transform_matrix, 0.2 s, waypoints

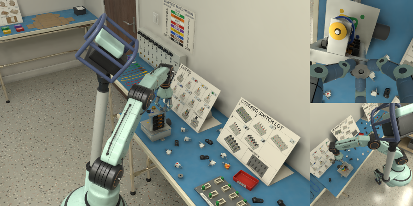R 283 550 185, -1 0 -100, 99 16 -1, 21, tips 0 -18 146, 16 9 146, -17 8 146. Base. Camera 88 -1042 1284, 7 83 -55, 100 -9 -1
matrix: -0.158 0.987 -0.011 0.283 0.987 0.158 0.001 0.550 0.002 -0.011 -1.000 0.185; gripper: 0.021; thumb: 0.000 -0.018 0.146; index: 0.016 0.009 0.146; middle: -0.017 0.008 0.146
base: 0.000 0.000 0.000

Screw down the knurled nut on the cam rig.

matrix: 0.315 0.949 -0.013 0.284 0.949 -0.316 -0.002 0.550 -0.006 -0.011 -1.000 0.186; gripper: 0.006; thumb: 0.000 -0.003 0.139; index: -0.001 -0.001 0.136; middle: 0.000 -0.002 0.135
